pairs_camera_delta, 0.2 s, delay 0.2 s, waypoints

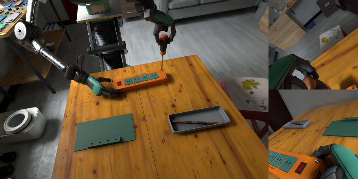R -105 -18 725, 81 4 58, 40 69 -61, 68, tips 15 7 124, 24 91 125, 6 90 125, -10 43 56, -22 42 51. L 129 -211 603, 12 58 80, -97 24 -3, 24, tips 16 -28 124, 23 -65 125, 6 -67 126, -10 -43 56, -21 -38 54. Base. Camera 1237, -10 -64 -77

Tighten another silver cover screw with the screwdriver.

R: position x=+0 y=+0 z=+0 rotation rx=+0.1 ry=-0.2 rz=-0.1 grip=-14 thumb thumb_x=+2 thumb_y=+29 thumb_z=-4 index index_x=-1 index_y=-16 index_z=+0 middle middle_x=+0 middle_y=-15 middle_z=-2 ring ring_x=+0 ring_y=-1 ring_z=+0 little little_x=+1 little_y=-1 little_z=+1 | L: position x=-2 y=+1 z=+3 rotation rx=+3.3 ry=+18.2 rz=+23.0 grip=-15 thumb thumb_x=+1 thumb_y=-27 thumb_z=-9 index index_x=-1 index_y=+11 index_z=-4 middle middle_x=+0 middle_y=+15 middle_z=-6 ring ring_x=+1 ring_y=+1 ring_z=+0 little little_x=+1 little_y=+0 little_z=+0 | base forward=+0 left=+0 turn_left=+0.0
